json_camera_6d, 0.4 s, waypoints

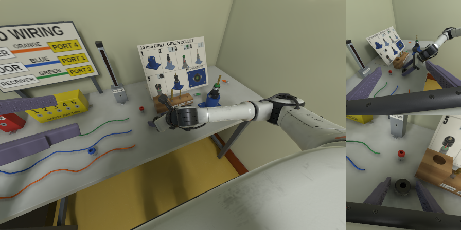R -81 21 585, -49 6 87, 74 -50 45, 72. L -242 -2 245, 60 -29 74, 77 45 -44, 128. Camera 470, 0 -67 -74
{"right": {"position": [-0.081, 0.021, 0.585], "rotation": [-0.460, -0.865, -0.199, 0.742, -0.498, 0.449], "gripper": 0.072}, "left": {"position": [-0.242, -0.002, 0.245], "rotation": [0.207, -0.842, -0.499, 0.773, 0.453, -0.444], "gripper": 0.128}}

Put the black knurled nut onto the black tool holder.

{"right": {"position": [-0.082, 0.021, 0.585], "rotation": [-0.460, -0.865, -0.198, 0.742, -0.497, 0.449], "gripper": 0.004}, "left": {"position": [-0.242, -0.002, 0.245], "rotation": [0.207, -0.842, -0.499, 0.773, 0.453, -0.444], "gripper": 0.128}}
